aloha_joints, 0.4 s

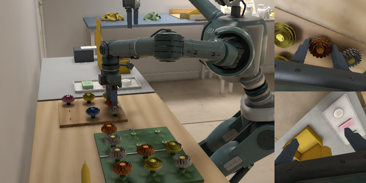R joints 133 23 -114 74 -52 97 -135, 490 -137 271, 0 0 -100, 0 100 0, 110. L joints 112 55 -118 100 -79 80 -105, 468 299 37, -1 1 -100, -57 82 1, 51. Torso joints 260. Base. Camera 73 1554 529, 22 -92 -32, -97 -23 0
[1.957, 0.961, -2.055, 1.737, -1.382, 1.388, -1.835, 0.46, 2.322, 0.405, -1.985, 1.288, -0.900, 1.700, -2.361, 1.00, 0.260, 0.000, 0.000, 0.000]

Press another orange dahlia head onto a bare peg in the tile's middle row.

[1.960, 0.961, -2.052, 1.737, -1.380, 1.393, -1.836, 0.42, 2.323, 0.405, -1.985, 1.288, -0.900, 1.700, -2.361, 1.00, 0.260, 0.000, 0.000, 0.000]
